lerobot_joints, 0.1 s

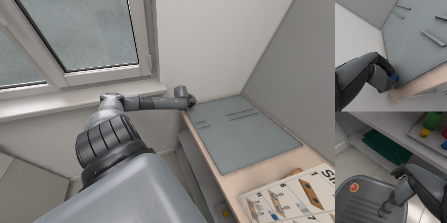R joints -14 13 -33 51 -148 15 -162, 190 -64 428, -37 37 -85, 90 -9 -43, 96, tips 17 -13 122, 29 106 123, 6 107 125, -18 107 121. L joints 6 70 -25 102 34 -45 22, 572 465 849, 7 31 -95, -99 17 -1, 22, tips 17 -27 124, 25 -65 125, 6 -66 125, -13 -41 66. Torso joints 660. Base. Head 54 46. Camera 97 65 1416, 41 56 -72, 81 -59 0
{"right_j1.pos": -13.8, "right_j2.pos": 12.7, "right_j3.pos": -33.2, "right_j4.pos": 51.3, "right_j5.pos": -148.0, "right_j6.pos": 15.3, "right_j7.pos": -162.1, "right_grip.pos": 100, "right_thumb_x.pos": 16.9, "right_thumb_y.pos": -12.7, "right_thumb_z.pos": 121.9, "right_index_x.pos": 29.1, "right_index_y.pos": 106.0, "right_index_z.pos": 123.5, "right_middle_x.pos": 5.6, "right_middle_y.pos": 107.1, "right_middle_z.pos": 124.6, "right_ring_x.pos": -18.0, "right_ring_y.pos": 106.9, "right_ring_z.pos": 121.1, "left_j1.pos": 5.6, "left_j2.pos": 69.9, "left_j3.pos": -24.6, "left_j4.pos": 102.0, "left_j5.pos": 34.3, "left_j6.pos": -45.4, "left_j7.pos": 22.3, "left_grip.pos": 23, "left_thumb_x.pos": 17.0, "left_thumb_y.pos": -26.6, "left_thumb_z.pos": 123.7, "left_index_x.pos": 25.1, "left_index_y.pos": -64.8, "left_index_z.pos": 125.1, "left_middle_x.pos": 5.6, "left_middle_y.pos": -65.5, "left_middle_z.pos": 124.9, "left_ring_x.pos": -13.1, "left_ring_y.pos": -40.7, "left_ring_z.pos": 66.5, "t1.pos": 659.9, "forward.pos": 0.0, "left.pos": 0.0, "turn_left.pos": 0.0, "pan.pos": 54.0, "tilt.pos": 45.8}

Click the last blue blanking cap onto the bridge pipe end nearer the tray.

{"right_j1.pos": -13.8, "right_j2.pos": 12.7, "right_j3.pos": -33.2, "right_j4.pos": 51.3, "right_j5.pos": -148.0, "right_j6.pos": 15.3, "right_j7.pos": -162.1, "right_grip.pos": 100, "right_thumb_x.pos": 16.8, "right_thumb_y.pos": -12.7, "right_thumb_z.pos": 121.9, "right_index_x.pos": 29.1, "right_index_y.pos": 105.9, "right_index_z.pos": 123.5, "right_middle_x.pos": 5.6, "right_middle_y.pos": 107.0, "right_middle_z.pos": 124.6, "right_ring_x.pos": -18.0, "right_ring_y.pos": 106.8, "right_ring_z.pos": 121.1, "left_j1.pos": 5.6, "left_j2.pos": 69.9, "left_j3.pos": -24.6, "left_j4.pos": 102.0, "left_j5.pos": 34.3, "left_j6.pos": -45.4, "left_j7.pos": 22.3, "left_grip.pos": 19, "left_thumb_x.pos": 17.0, "left_thumb_y.pos": -28.6, "left_thumb_z.pos": 122.7, "left_index_x.pos": 25.1, "left_index_y.pos": -62.8, "left_index_z.pos": 124.1, "left_middle_x.pos": 5.6, "left_middle_y.pos": -63.5, "left_middle_z.pos": 123.9, "left_ring_x.pos": -13.3, "left_ring_y.pos": -40.7, "left_ring_z.pos": 66.6, "t1.pos": 659.9, "forward.pos": 0.0, "left.pos": 0.0, "turn_left.pos": 0.0, "pan.pos": 53.9, "tilt.pos": 45.8}
